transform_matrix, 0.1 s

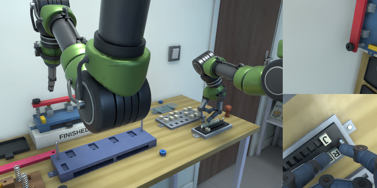R 388 -331 66, 4 16 -99, 49 85 16, 0, tips 0 -8 145, 12 21 147, -12 -22 98. L 635 221 303, 83 0 -55, -55 0 -83, 126, tips 0 75 145, 12 -74 147, -12 -74 147. Base. Camera -135 384 471, 77 -55 -34, -58 -82 2
right matrix: -0.869 0.493 0.043 0.388 0.493 0.854 0.165 -0.331 0.044 0.165 -0.985 0.066; gripper: 0.000; thumb: 0.000 -0.008 0.145; index: 0.012 0.021 0.147; middle: -0.012 -0.022 0.098
left matrix: 0.000 -0.551 0.835 0.635 -1.000 0.003 0.001 0.221 -0.003 -0.835 -0.551 0.303; gripper: 0.126; thumb: 0.000 0.075 0.145; index: 0.012 -0.074 0.147; middle: -0.012 -0.074 0.147
base: 0.000 0.000 0.000

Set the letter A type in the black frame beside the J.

right matrix: -0.877 0.479 0.031 0.441 0.479 0.867 0.139 -0.326 0.040 0.137 -0.990 0.068; thumb: 0.000 -0.007 0.145
left matrix: -0.001 -0.551 0.834 0.636 -1.000 0.003 0.001 0.221 -0.003 -0.834 -0.551 0.303
